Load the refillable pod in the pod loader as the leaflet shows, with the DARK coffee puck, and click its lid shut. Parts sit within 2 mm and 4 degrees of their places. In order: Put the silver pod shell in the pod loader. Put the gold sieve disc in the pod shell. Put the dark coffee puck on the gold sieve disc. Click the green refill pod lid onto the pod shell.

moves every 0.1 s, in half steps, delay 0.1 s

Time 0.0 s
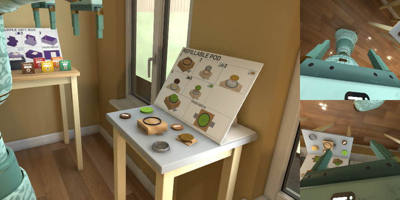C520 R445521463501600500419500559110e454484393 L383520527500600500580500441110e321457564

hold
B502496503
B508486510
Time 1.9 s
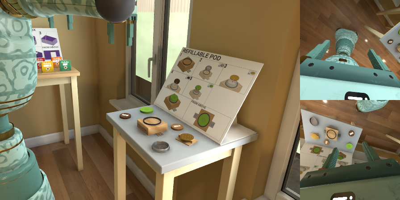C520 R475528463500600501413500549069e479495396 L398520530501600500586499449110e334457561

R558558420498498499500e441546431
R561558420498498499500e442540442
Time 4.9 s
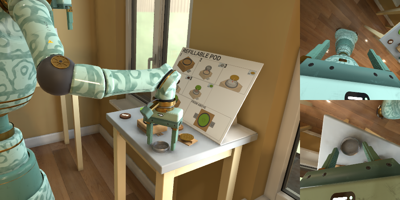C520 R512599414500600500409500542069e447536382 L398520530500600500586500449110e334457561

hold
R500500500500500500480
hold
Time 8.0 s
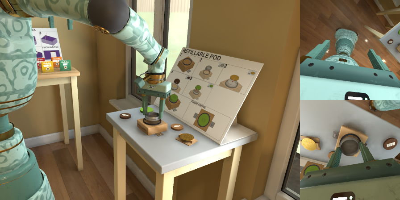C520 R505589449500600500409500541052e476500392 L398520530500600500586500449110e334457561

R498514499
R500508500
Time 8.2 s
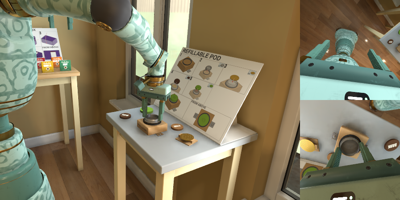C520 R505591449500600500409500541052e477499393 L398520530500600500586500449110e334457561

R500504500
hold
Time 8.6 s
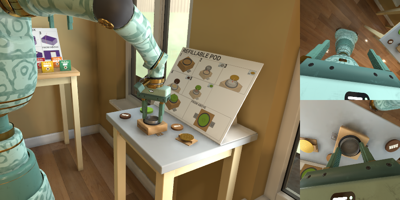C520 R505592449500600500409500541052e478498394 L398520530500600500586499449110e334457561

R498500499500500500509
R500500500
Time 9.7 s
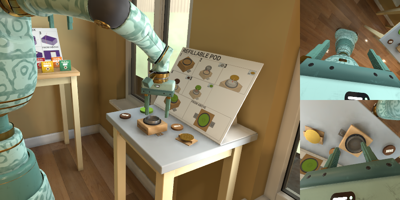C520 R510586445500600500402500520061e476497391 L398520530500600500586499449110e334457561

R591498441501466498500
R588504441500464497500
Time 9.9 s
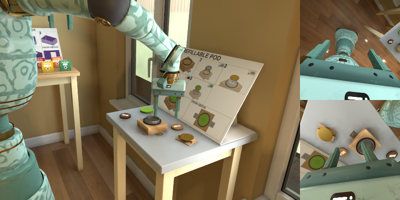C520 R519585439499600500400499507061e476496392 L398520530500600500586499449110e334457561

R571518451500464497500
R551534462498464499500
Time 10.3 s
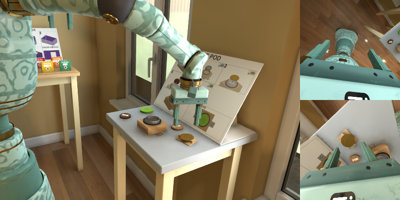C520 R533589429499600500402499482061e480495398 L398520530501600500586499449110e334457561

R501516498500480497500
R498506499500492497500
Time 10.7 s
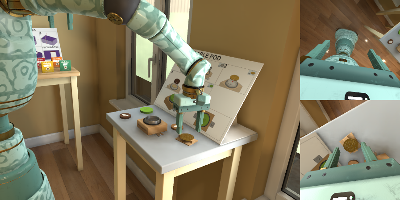C520 R535593428500600500406500466061e482496402 L398520530500600500586499449110e334457561

hold
hold
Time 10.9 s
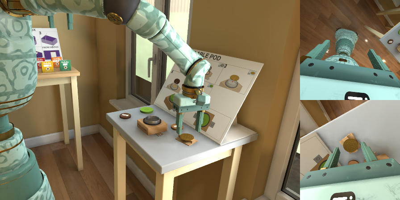C520 R535593428500600500406500466061e482496402 L398520530500600500586500449110e334457561

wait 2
R497508503
R496516505
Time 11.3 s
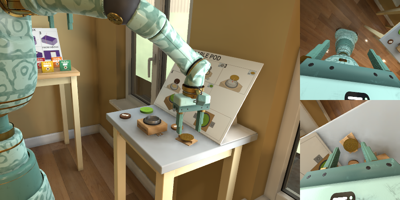C520 R535593428500600500406500466061e482496402 L398520530500600500586500449110e334457561

R496520505
R497520503
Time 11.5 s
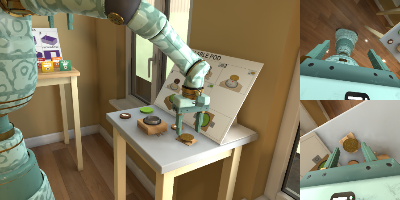C520 R535594429500600500406500466061e482496403 L398520530500600500586500449110e334457561

R499518502
R498512499
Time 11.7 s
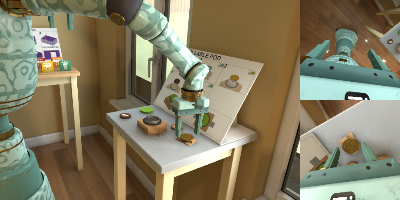C520 R534597429500600500406500466061e483497405 L398520530500600500586500449110e334457561

hold
hold
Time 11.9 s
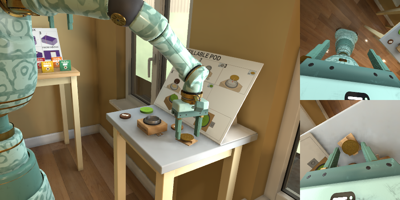C520 R534598429500600500406500466061e483497406 L399520530500600500586500449110e334457561

R500500500
hold
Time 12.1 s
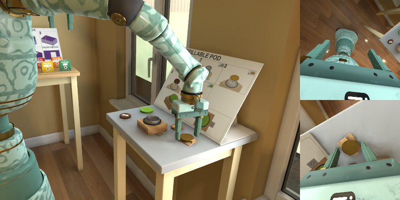C520 R534598429500600500406500466061e483497406 L398520530500600500586500449110e334457561

hold
R498498499500500500482
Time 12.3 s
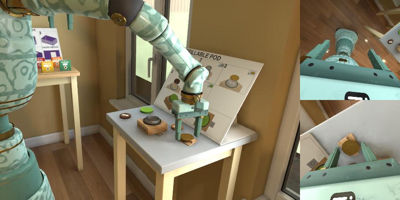C520 R534598429500600500406500466061e483497406 L398520530500600500586500449110e334457561

hold
hold
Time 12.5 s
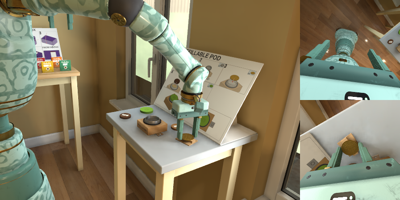C520 R534598429500600500406500466047e483497406 L398520530500600500586500449110e334457561

hold
R500500500500500500495
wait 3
R499484502
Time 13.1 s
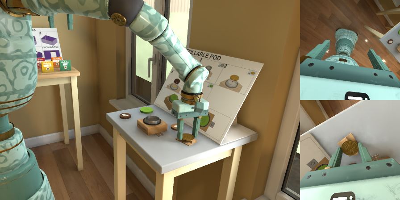C520 R534598429500600500406500466046e483497406 L398520530500600500586500449110e334457561

R496466502
R490440505
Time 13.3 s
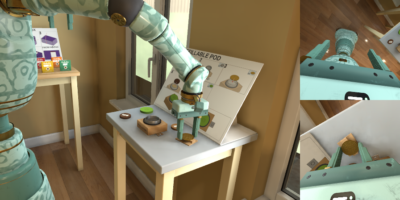C520 R534598429500600500406500466046e483497405 L399520530500600500586500449110e334457561

R478426513
R450438534e475490449
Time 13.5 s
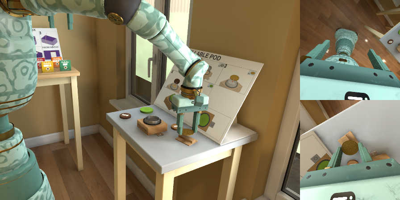C520 R534592430500600500406500466046e481496400 L399520530500600500586500449110e334457561

R423466553e480488465 Le498498499
R410486562e486492480
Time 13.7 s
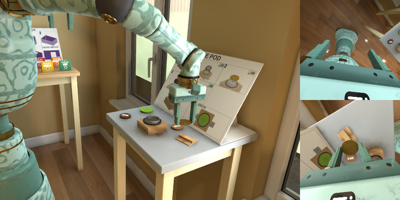C520 R529585432501600500406500467046e478495394 L398520530500600500586500449110e334457561

R405498561
R416502557
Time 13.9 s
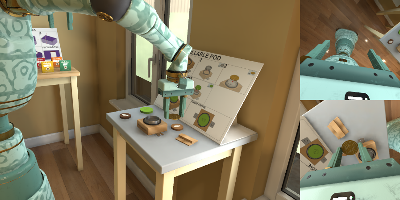C520 R520584438501600499406501466046e476494392 L398520530500600500586500449110e334457561

R428512547
R453518530
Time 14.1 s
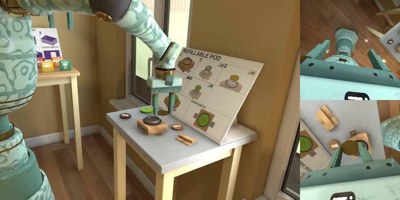C520 R512584445501600500406501467046e476493391 L398520530500600500586500449110e334457561

R477520514
R492514503
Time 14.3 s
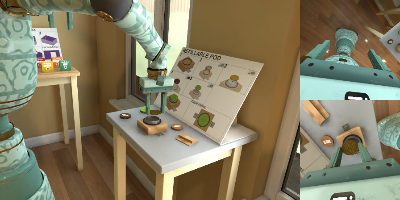C520 R506585448501600500406500466046e477494393 L398520530500600500586500449110e334457561

hold
hold
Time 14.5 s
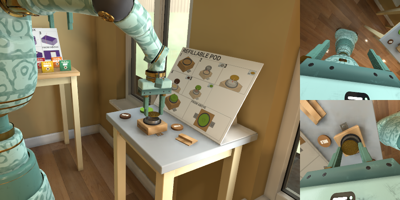C520 R505587449500600500406500466046e477494394 L399520530500600500586500449110e334457561

hold
R500500500
hold
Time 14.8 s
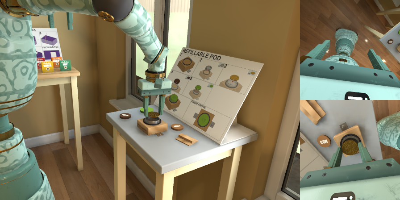C520 R505587449500600500406500466046e477494394 L398520530500600500586500449110e334457561

R499504502
R497510500
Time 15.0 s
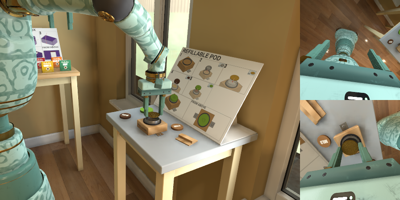C520 R505587449500600500406500466046e478494394 L398520530500600500586500449110e334457561

R497512500
R498510499
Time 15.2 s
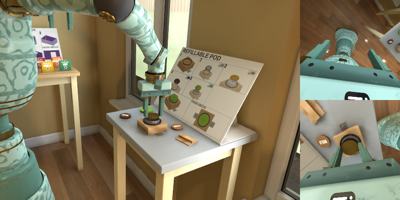C520 R505589449500600500406500466046e478494394 L398520530500600500586499449110e334457561

R498508499
R498506499
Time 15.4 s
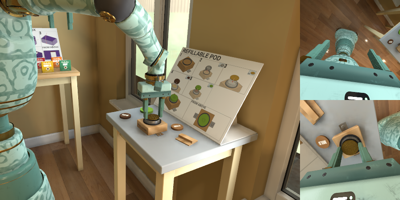C520 R505590449500600500406500467046e478494395 L398520530500600500586500449110e334457561

hold
R499500502
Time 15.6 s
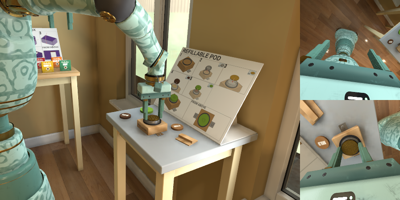C520 R505591449500600500406500467046e478494395 L398520530500600500586500449110e334457561

hold
hold
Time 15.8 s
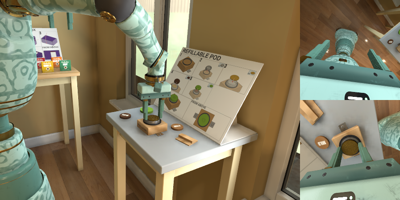C520 R505591449500600500406500466046e478494395 L398520530500600500586500449110e334457561

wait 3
R498498499
R497498497
hold
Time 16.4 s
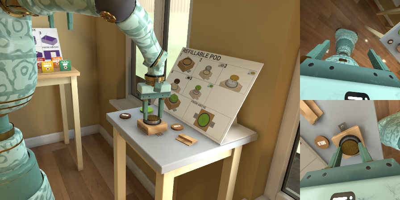C520 R505590449500600500406500466046e478494395 L398520530500600500586500449110e334457561

hold
R500500500
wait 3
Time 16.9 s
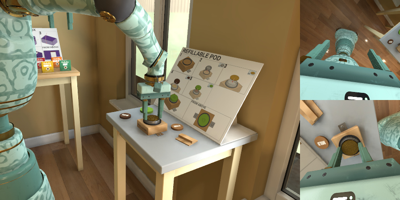C520 R505591449500600500406500466046e478494395 L398520530500600500586500449110e334457561

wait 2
R502498501500500500514
hold
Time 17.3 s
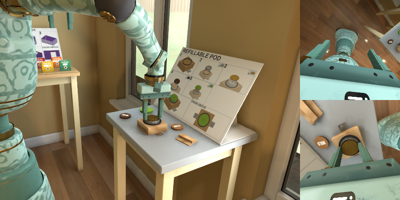C520 R505591449500600500406500466051e478494395 L398520530500600500586500449110e334457561

hold
R497500500
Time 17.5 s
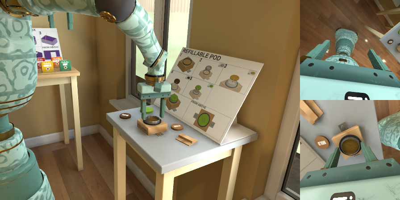C520 R505590449500600500406500467060e478494395 L398520530500600500586500449110e334457561

hold
hold
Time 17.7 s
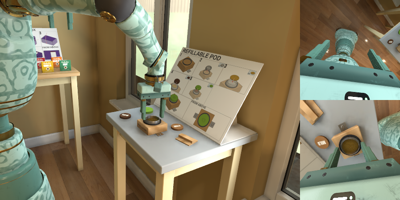C520 R505591449500600500406500466060e478494395 L398520530500600500586500449110e334457561

hold
R499486502
R492472506
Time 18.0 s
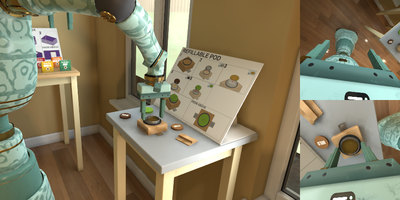C520 R505591449500600500406500466060e478494395 L398520530500600500586500449110e334457561

R472470526
R447476547
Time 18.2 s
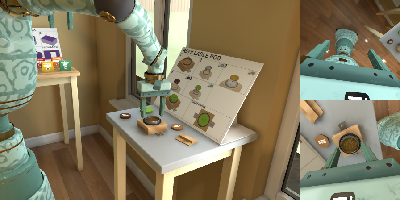C520 R504588450500600500406500466060e478494394 L399520530500600500586500449110e334457561

R430486566
R422496573
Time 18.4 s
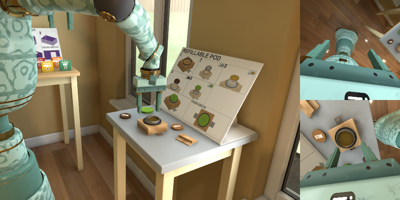C520 R499585454500600500406500466060e478494395 L398520530500600500586500449110e334457561

R420502574
R424508569
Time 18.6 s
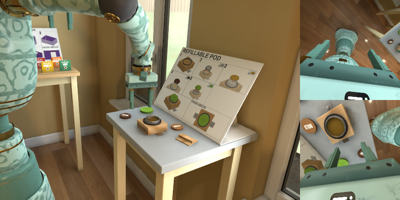C520 R491585462500600500406500467060e481495399 L398520530500600500586500449110e334457561

R440524554
R459542539e519516558
